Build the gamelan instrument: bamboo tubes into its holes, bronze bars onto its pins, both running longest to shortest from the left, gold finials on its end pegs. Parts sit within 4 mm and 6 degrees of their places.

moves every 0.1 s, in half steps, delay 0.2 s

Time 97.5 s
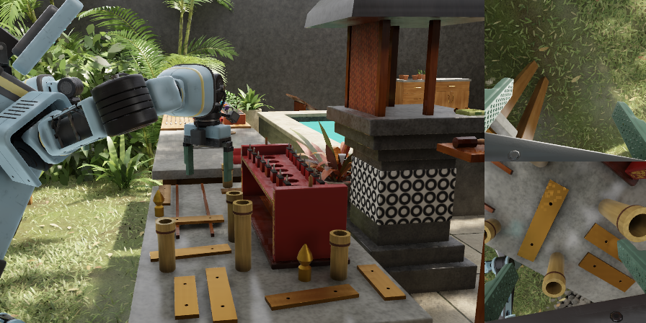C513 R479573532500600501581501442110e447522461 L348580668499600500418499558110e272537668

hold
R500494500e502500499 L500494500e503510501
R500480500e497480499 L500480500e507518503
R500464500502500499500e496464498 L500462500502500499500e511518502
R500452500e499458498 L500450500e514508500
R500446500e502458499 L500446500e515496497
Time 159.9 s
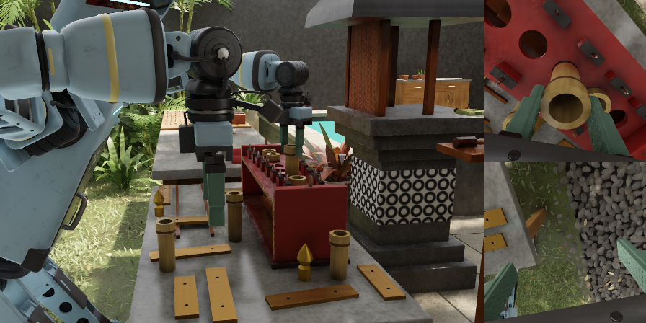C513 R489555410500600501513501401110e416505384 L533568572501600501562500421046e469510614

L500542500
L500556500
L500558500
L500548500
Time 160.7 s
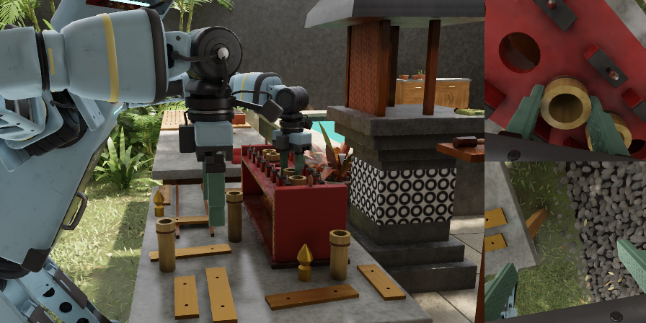C513 R489555410500600501513501401110e416505384 L533585572500600501562501421046e470520614

hold
L500502500500500500510
L500502500500500500507
hold
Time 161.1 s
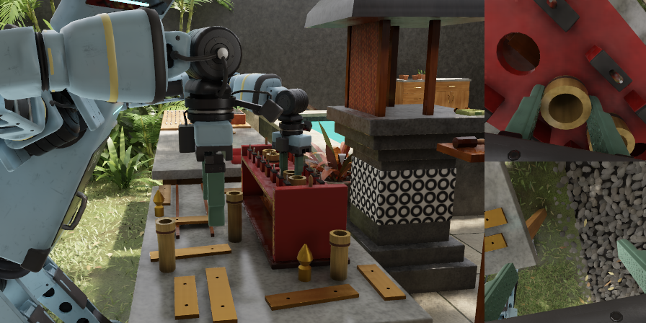C513 R489555410500600501513501401110e416505384 L533586572500600501562501421046e470519614

hold
L500496500
L500482500
L500466500
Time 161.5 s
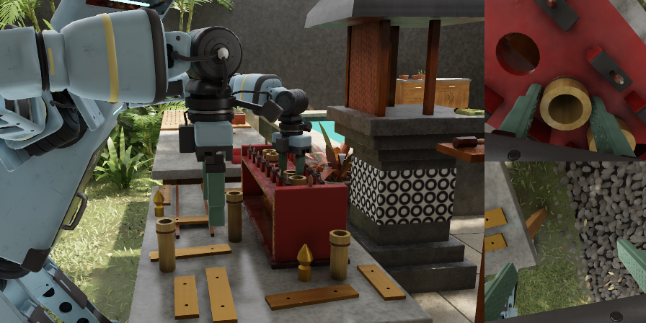C513 R489555410500600501513501401110e416505384 L533586572500600501562501421053e470519614

L500444500
L495428496
L477436484500502500500
Re500500500 L455458470500504500517e487464514
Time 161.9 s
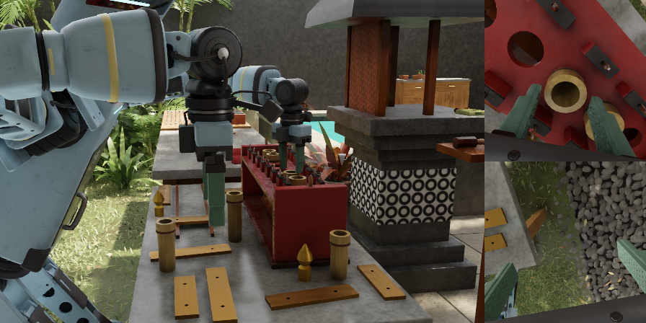C513 R489555410500600501513501401110e416505384 L533577572500600501562501421053e470516614

L432480455500506500500e485468517
L414494443500508500500e487474516
L409504439500510500500e491484511
L409506439498508501500e495488503
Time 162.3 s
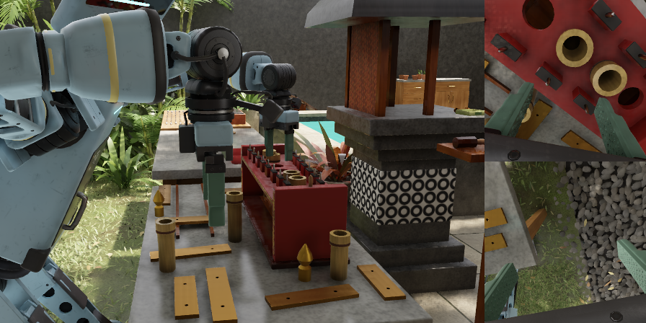C513 R489555410500600501513501401110e416505384 L521569564501600501559500419070e467509617

L408510437499508503500e498488494
L408512437499508503500e501486484
L408520437498508501500
L412524439500508500500
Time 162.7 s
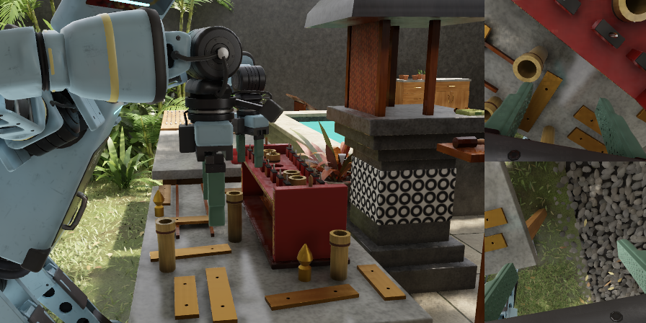C513 R489555410500600501513501401110e416505384 L501570550501600501553500415070e466505618

L412528439498510501500
L412530439498510501500e513498455
L411532442499508503500
L411532442501508502500
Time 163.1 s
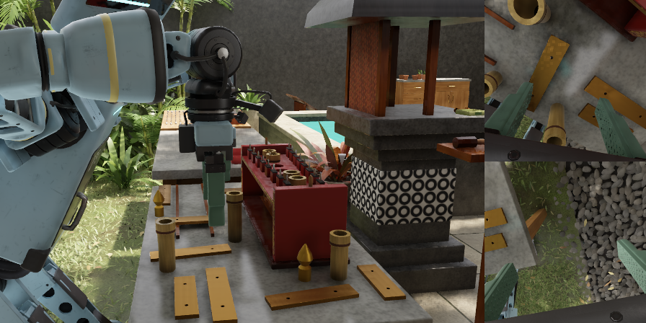C513 R489555410500600501513501401110e416505384 L482576537501600500547500412070e468505612

L413532441500508500500
L417532443498508501500e510504430
L428528452498506501500
L445524463500504500500
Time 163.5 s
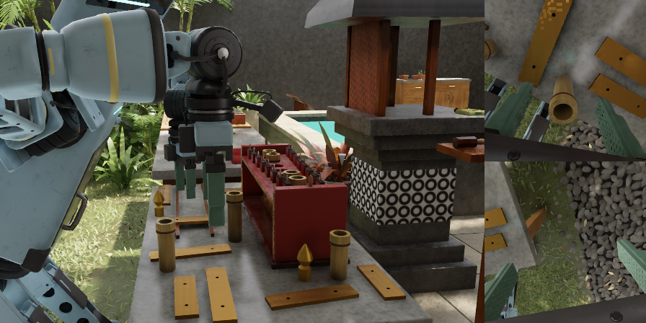C513 R489555410500600501513501401110e416505384 L462583524501600501542500409070e471505599

L468522478
L487518492498502501500
L497510499
L500504500
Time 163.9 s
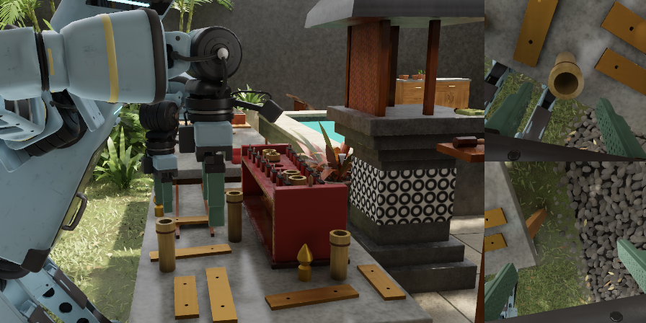C513 R489555410500600501513501401110e416505384 L452588517501600500540500408070e472507587

hold
hold
L503514501
L504532502
L503546501
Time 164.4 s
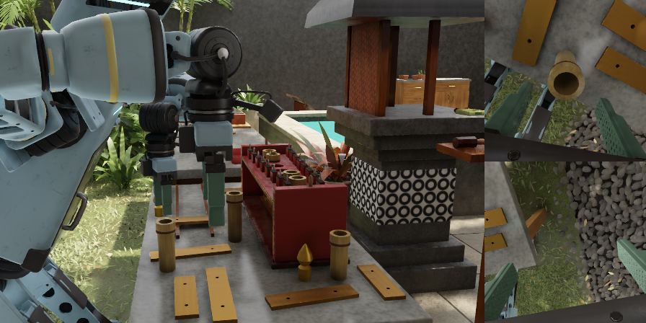C513 R489555410500600501513501401110e416505384 L452589517500600500539500408070e472508587

L503552501
L503544501e503520486
L502528499
L500514500
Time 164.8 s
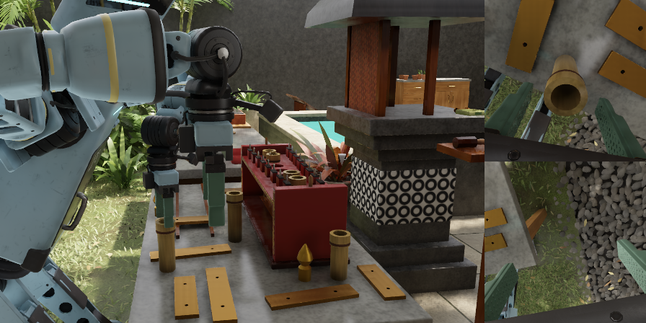C513 R489555410500600501513501401110e416505384 L453598517500600500539500408070e474514585

hold
hold
L500498500500500500460
L500498500500500500460
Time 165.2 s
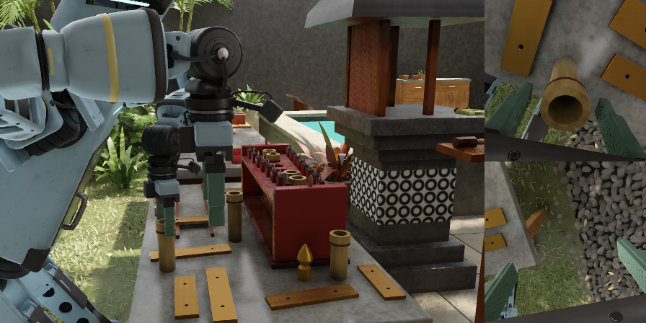C513 R489555410500600501513501401110e416505384 L453602517500600500539500408070e474515584

L500500500500500500460
L500500500500500500460
L500500500500500500490
L500500500500500500490
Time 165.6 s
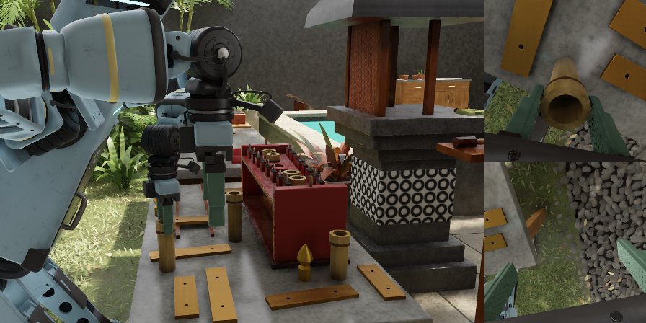C513 R489555410500600501513501401110e416505384 L453602517500600500539500408046e474515584

L500498500500500500490
L501486502
L507470507
L520452522
L535440539
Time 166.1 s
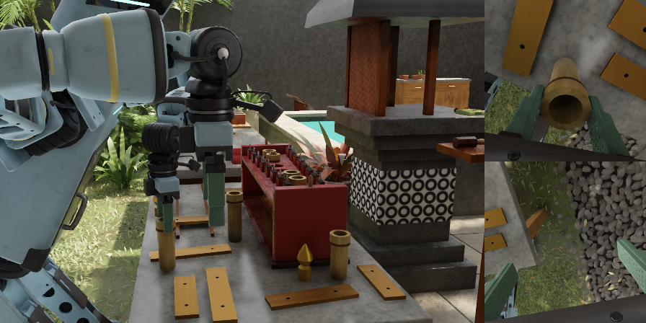C513 R489555410500600501513501401110e416505384 L453600518500600500539500408046e474514585

L546434553
L551436560e480462577
L553436563
L555436562
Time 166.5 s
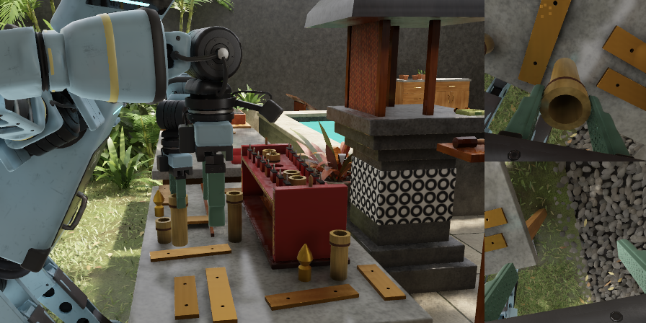C513 R489555410500600501513501401110e416505384 L461587527500600499539499408046e472508597

L555436562
L555436562
L558436562502500499500e470478555
L556438563e468476549
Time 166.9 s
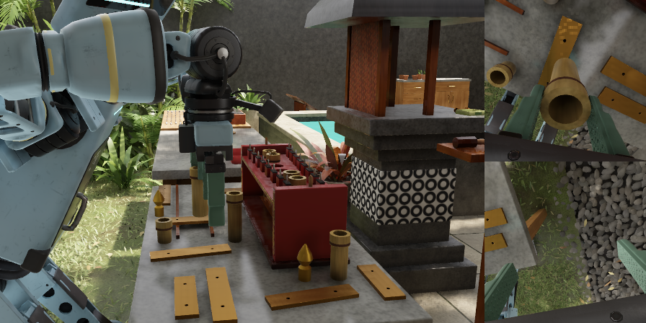C513 R489555410500600501513501401110e416505384 L473573541500600499539500408046e466502614

L556436563
L556438563
L559440564
L560446566
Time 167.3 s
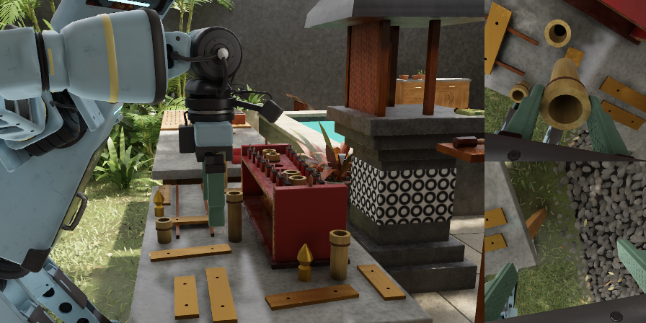C513 R489555410500600501513501401110e416505384 L486559555500600500539500408046e460498625

L563454571e483494521
L566462574e487496516
L567472575e490504517
L569484579e496510512
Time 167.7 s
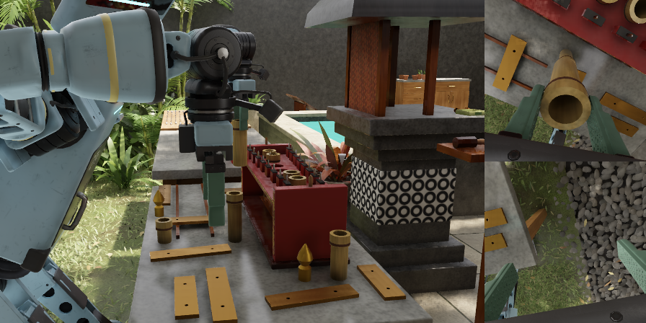C513 R489555410500600501513501401110e416505384 L499547570500600500539500408046e455497632

L572492579e503514505
L571500578e509516499
L570508576e509516496
L568514574501500497500e513514491
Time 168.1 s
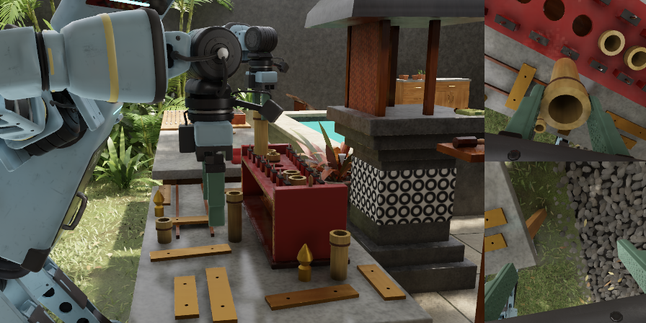C513 R489555410500600501513501401110e416505384 L512544585499600500539500408046e454499634

L555534562
L540550543
L522548521
L506538505
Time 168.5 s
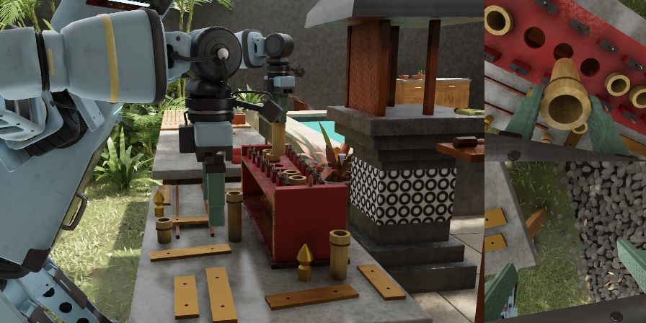C513 R489555410500600501513501401110e416505384 L527549602500600499539500408046e457503633

L500520500
L499506498
hold
hold
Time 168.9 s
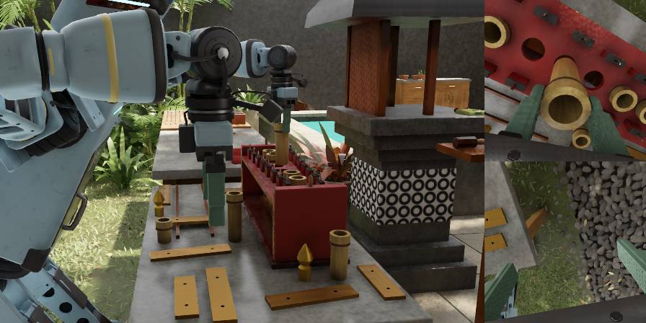C513 R489555410500600501513501401110e416505384 L529556604500600500539500408046e458507634

L500512500
L498522501
L498524501
L500520500
L502520499
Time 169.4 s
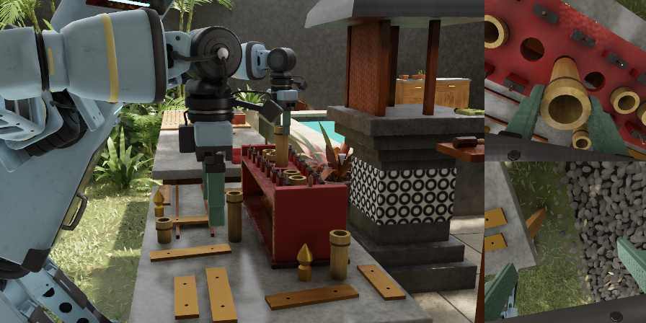C513 R489555410500600501513501401110e416505384 L529559604500600500539500408046e458509634

L500524500
L500538500e504514502
L500554500e505520504
L500570500e505528504
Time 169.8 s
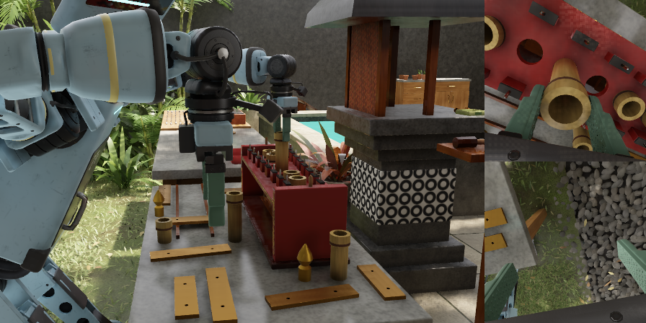C513 R489555410500600501513501401110e416505384 L529564603500600500539500408046e459511635

L500578500e507532503
L498566501
L498544501
L500528500500500500500
